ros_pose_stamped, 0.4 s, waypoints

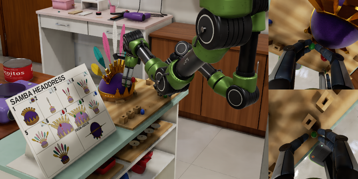R 450 -356 38, 13 -16 -98, -79 -62 0, 24, tips 0 -21 145, 12 20 146, -12 20 146. L 596 -241 107, 17 8 -98, 25 -97 -3, 6, tips 0 11 144, 12 -12 147, -12 -13 146. Base. Camera -159 1366 816, 38 -84 -39, -91 -41 0
right_pose: {position: {x: 0.4502, y: -0.3555, z: 0.0385}, orientation: {x: 0.894, y: -0.435, z: 0.095, w: 0.045}}
right_gripper: {position: 0.0239}
right_thumb: {thumb_x: 0.0000, thumb_y: -0.0211, thumb_z: 0.1455}
right_index: {index_x: 0.0115, index_y: 0.0199, index_z: 0.1463}
right_middle: {middle_x: -0.0115, middle_y: 0.0200, middle_z: 0.1463}
left_pose: {position: {x: 0.5959, y: -0.2410, z: 0.1075}, orientation: {x: -0.988, y: -0.125, z: -0.091, w: 0.029}}
left_gripper: {position: 0.0064}
left_thumb: {thumb_x: 0.0000, thumb_y: 0.0112, thumb_z: 0.1437}
left_index: {index_x: 0.0115, index_y: -0.0119, index_z: 0.1466}
left_middle: {middle_x: -0.0115, middle_y: -0.0128, middle_z: 0.1458}
base: {forward: 0.0000, left: 0.0000, turn_left: 0.000}

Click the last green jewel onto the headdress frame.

right_pose: {position: {x: 0.4512, y: -0.3573, z: 0.0321}, orientation: {x: 0.894, y: -0.435, z: 0.094, w: 0.045}}
right_gripper: {position: 0.0223}
right_thumb: {thumb_x: 0.0000, thumb_y: -0.0190, thumb_z: 0.1455}
right_index: {index_x: 0.0115, index_y: 0.0180, index_z: 0.1463}
right_middle: {middle_x: -0.0115, middle_y: 0.0192, middle_z: 0.1462}
left_pose: {position: {x: 0.5950, y: -0.2402, z: 0.1011}, orientation: {x: -0.988, y: -0.125, z: -0.087, w: 0.030}}
left_gripper: {position: 0.0000}
left_thumb: {thumb_x: 0.0000, thumb_y: -0.0053, thumb_z: 0.1363}
left_index: {index_x: 0.0115, index_y: 0.0061, index_z: 0.1387}
left_middle: {middle_x: -0.0115, middle_y: 0.0030, middle_z: 0.1395}
